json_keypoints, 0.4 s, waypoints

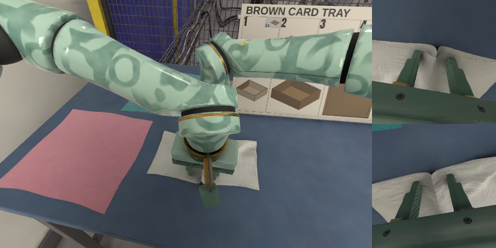R 570 28 15, -15 0 -99, 1 -100 0, 40. L 475 27 15, 18 0 -98, 1 100 0, 40. Base. Head 12 44. Camera 253 17 377, 70 15 -70, 21 -98 0
{"right": {"points": [587.8, 28.2, 133.3, 569.4, 58.1, 14.7, 569.9, -1.8, 14.7]}, "left": {"points": [452.7, 27.0, 133.2, 475.1, 56.9, 15.3, 474.7, -3.5, 15.3]}, "base": [0.0, 0.0, 0.000], "head": [0.211, 0.769]}

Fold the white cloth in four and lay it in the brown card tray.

{"right": {"points": [587.9, 28.1, 130.6, 569.0, 55.0, 12.0, 569.5, 0.9, 12.0]}, "left": {"points": [453.4, 27.3, 130.7, 475.6, 54.3, 12.7, 475.2, -0.3, 12.7]}, "base": [0.0, 0.1, 0.000]}
